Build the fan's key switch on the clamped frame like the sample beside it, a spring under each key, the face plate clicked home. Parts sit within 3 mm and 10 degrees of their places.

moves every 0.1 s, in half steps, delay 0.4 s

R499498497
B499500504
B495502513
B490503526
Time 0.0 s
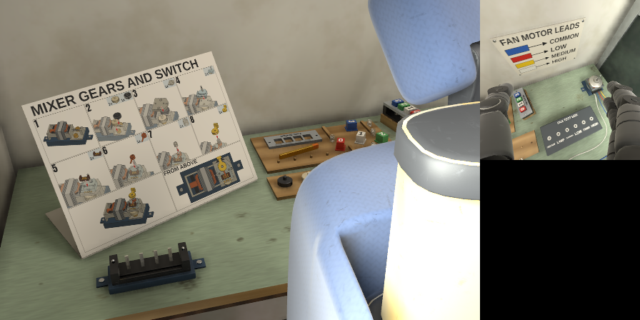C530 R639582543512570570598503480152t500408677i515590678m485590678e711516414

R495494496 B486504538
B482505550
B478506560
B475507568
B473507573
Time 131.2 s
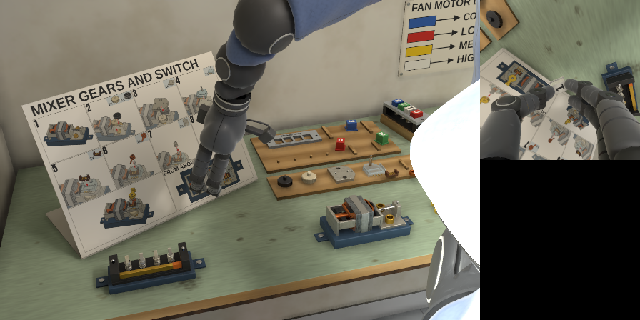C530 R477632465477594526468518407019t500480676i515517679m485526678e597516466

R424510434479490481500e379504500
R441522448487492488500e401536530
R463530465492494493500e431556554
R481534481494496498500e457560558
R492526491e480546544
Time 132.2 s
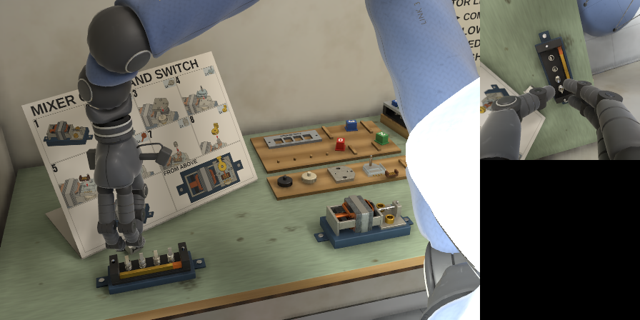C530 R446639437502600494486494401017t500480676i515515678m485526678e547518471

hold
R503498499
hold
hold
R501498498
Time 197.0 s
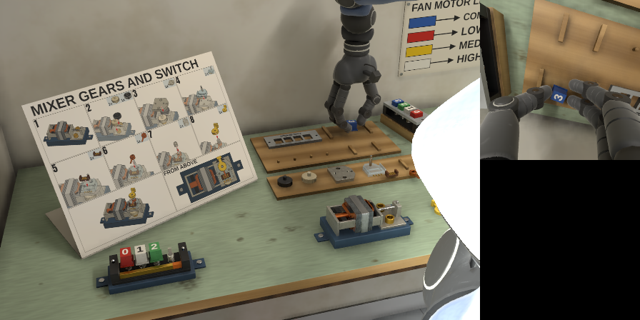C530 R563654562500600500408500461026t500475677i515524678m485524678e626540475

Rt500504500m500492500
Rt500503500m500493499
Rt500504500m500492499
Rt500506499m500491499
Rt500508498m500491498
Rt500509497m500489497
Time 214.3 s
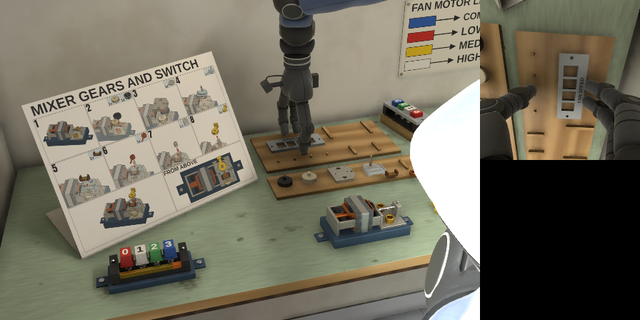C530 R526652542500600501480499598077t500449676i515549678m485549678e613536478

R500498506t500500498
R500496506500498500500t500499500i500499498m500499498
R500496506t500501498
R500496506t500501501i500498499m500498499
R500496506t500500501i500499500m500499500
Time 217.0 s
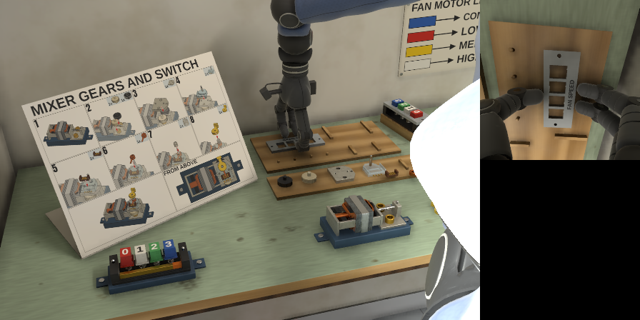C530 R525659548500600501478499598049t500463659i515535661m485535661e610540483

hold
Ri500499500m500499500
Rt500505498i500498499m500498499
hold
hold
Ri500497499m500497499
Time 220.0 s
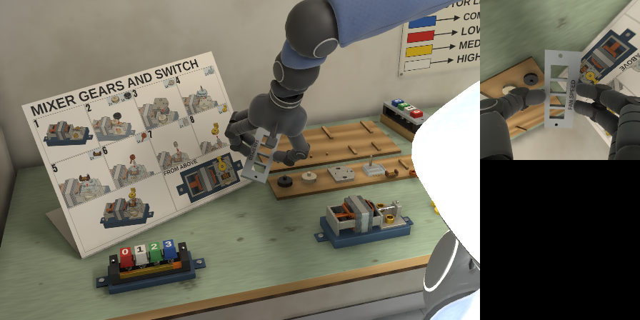C530 R501638495478588543405471510043t500467659i515533660m485533660e621525465

R452494445502448482500
R452494445503446484500e463522537
R455494444505446485500e466528542
R454496446504446487500e458506520
R451494443505446485500e451484501
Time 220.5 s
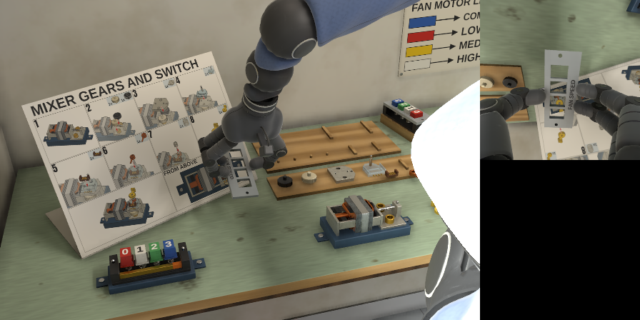C530 R490637481476591534406488468043t500467660i515533660m485533660e612520465

R450492440505446485500e448488505
R451494443499446483500e445514529
R450494445493448481500e440512530
R452496447490450478500e431500514
R452494447490452478500e423508520
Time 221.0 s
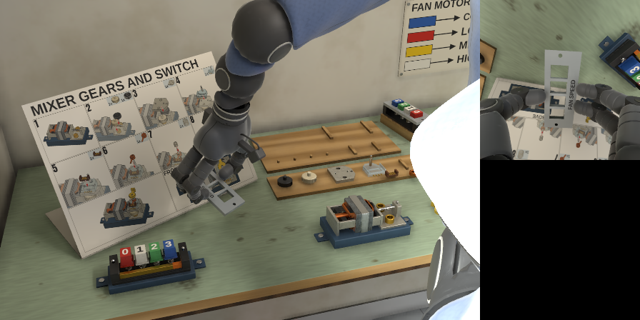C530 R477636466475593527433503426043t500467660i515533660m485533660e598519469

R450496445488452477500e417508518
R450500445486452477500e409508516
R452506445488456479500e409514516
R457512451488460484500e414522519
R465520458491464489500e426530523
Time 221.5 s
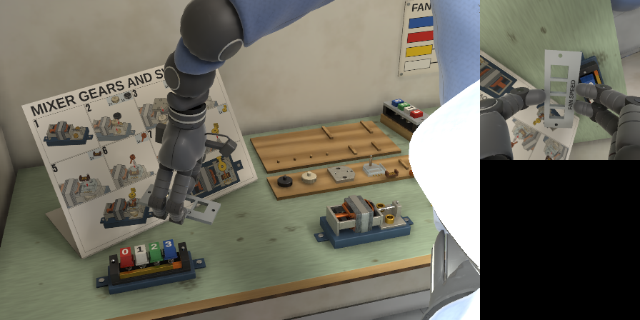C530 R464635451485598512475508403043t500467660i515533660m485533660e579517472

R473526466494470494500e442526517
R484530478497480497500e460518513
R493528487500488500500
R498518493
hold
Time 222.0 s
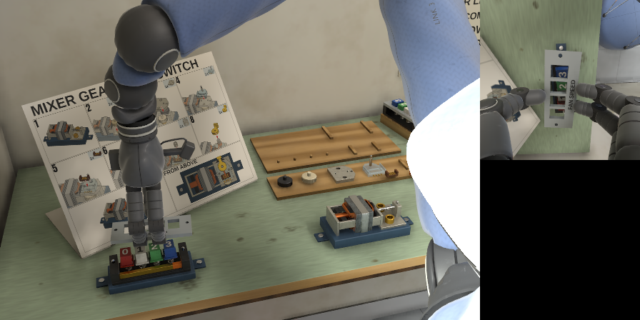C530 R452640438500600499516499401043t500467660i515533660m485533660e552521475

hold
hold
R500500500
R500504500
R501504498
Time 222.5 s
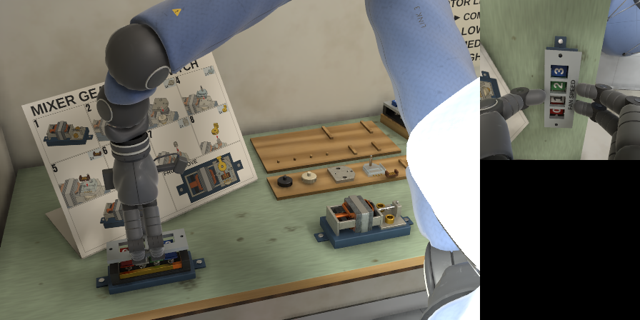C530 R451645437500600499522499402043t500467660i515533660m485533660e549522475

R501504498
R501504498
R501504496
R501502496
hold
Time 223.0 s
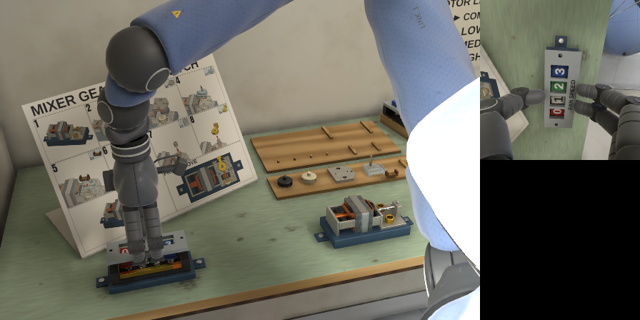C530 R451646437500600499521499402043t500467660i515533660m485533660e548523476

hold
R503502499
R503506499
R503508499
R501506498
R501506498t500515493
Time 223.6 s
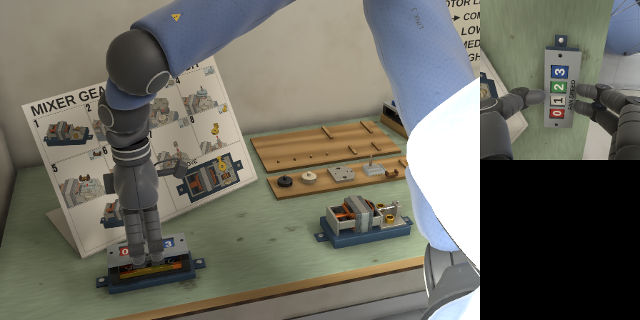C530 R451647437500600499521499402043t500467660i515533660m485533660e548523476

R501504498
R503506499
R503508499
R501508498
R501514498
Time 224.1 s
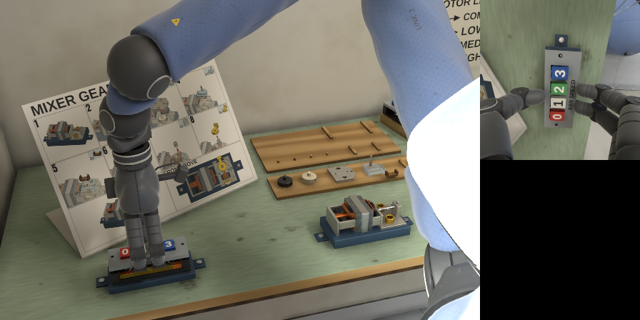C530 R451649437500600499521499402043t500467659i515533660m485533660e547524477

R501520498
R503524499
R503526499
R503528499
R502528501
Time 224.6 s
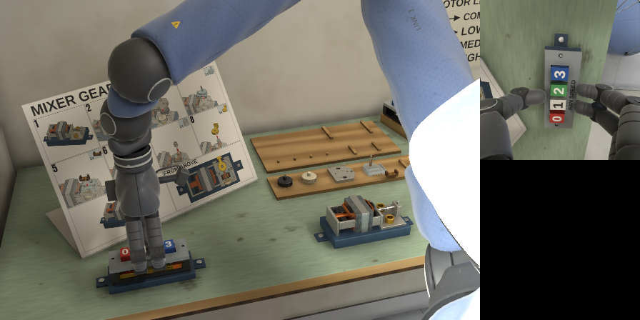C530 R451651437499600499521499402043t500467659i515533660m485533660e546525477

Rt500514496i500489498
hold
hold
R503518499
R503508499
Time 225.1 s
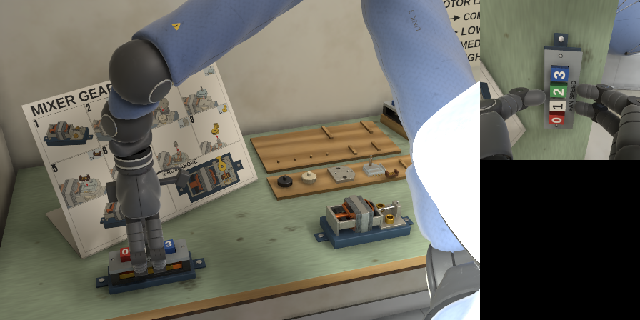C530 R451651437499600498522499402044t500467657i515534658m485534658e546525478

R503502499
R503496499
R501492498
R501490498
hold
hold
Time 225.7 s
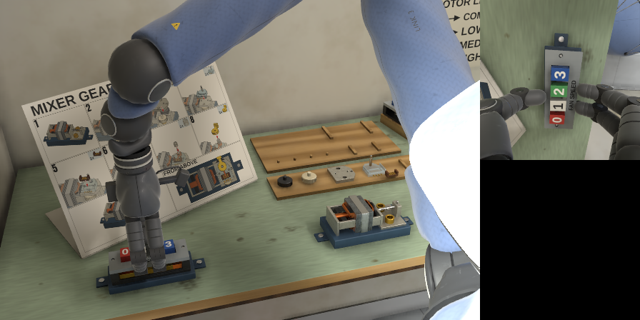C530 R451651437500600498522498402044t500467658i515534659m485534659e547525477

R501494498t500510495i500491497m500491497
R501496498t500504498i500497499m500497499
Rt500499500i500501500m500501500
R501494498t500498500i500502502m500502502
R503482499t500496500i500504504m500504504
R503468497t500494503i500508510m500508510
R503450497501500503500t500491512i500514516m500514516
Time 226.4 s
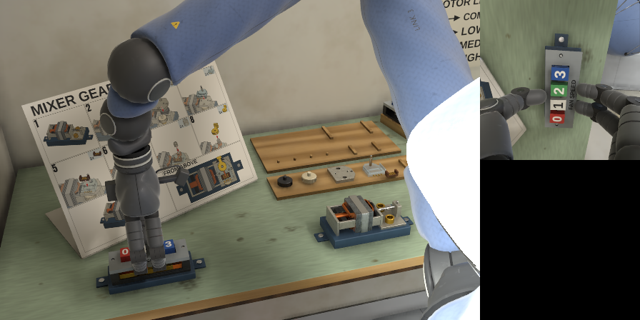C530 R451651437500600499522499402043t500468660i515533660m485533660e547524477

R504436495503500505500t500485516m500512512e533488494
R511424491510500516500i500507507m500507507
R519420487517500526500
R526424483518500529500
R526436483517500526500
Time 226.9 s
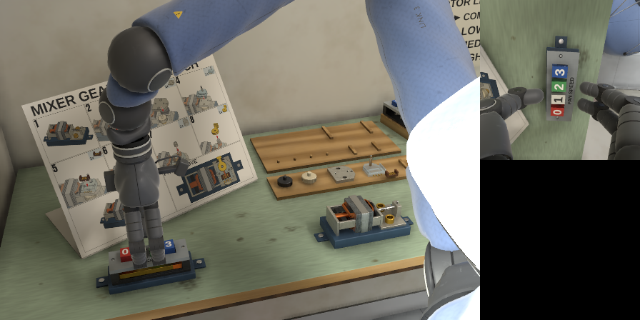C530 R451643437498600499521500402065t500459667i515547674m485547674e552521475

R522450484512500521500t500499500
R519462487508500513500
R511480491506500508500
R504492495
hold
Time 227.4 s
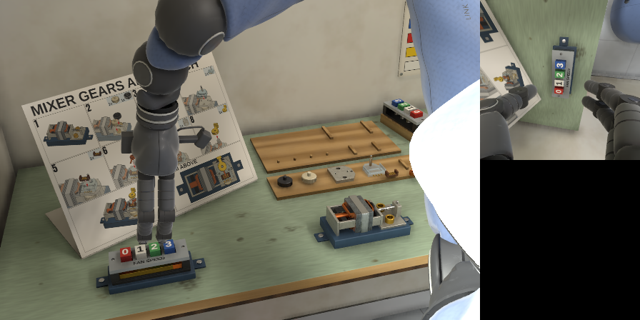C530 R456625434478597512520516403079t500449676i515550678m485551678e569517472

hold
hold
hold
hold
hold
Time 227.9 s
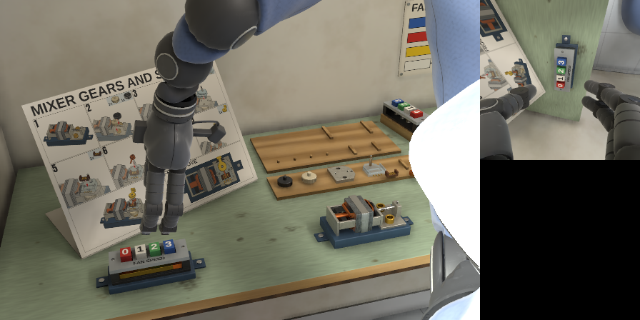C530 R458621433471594516518522404080t500448676i515550678m485550678e576517471

hold
hold
hold
hold
hold
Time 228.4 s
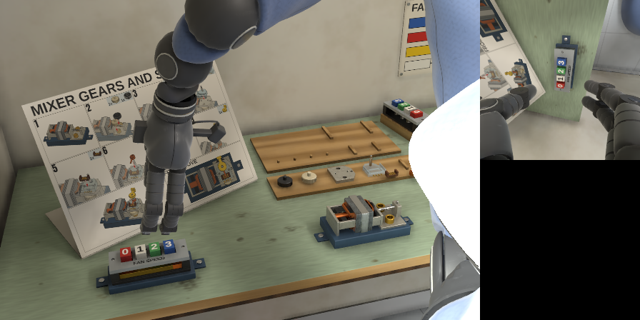C530 R458621433471594516518522404080t500448676i515550678m485550678e576517471

hold
hold
hold
hold
hold
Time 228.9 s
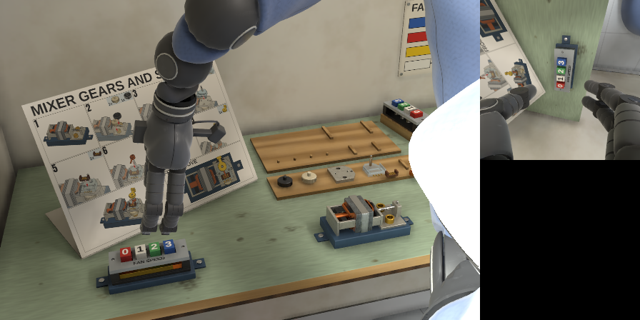C530 R458621433471594516518522404080t500448676i515550678m485550678e576517471

done
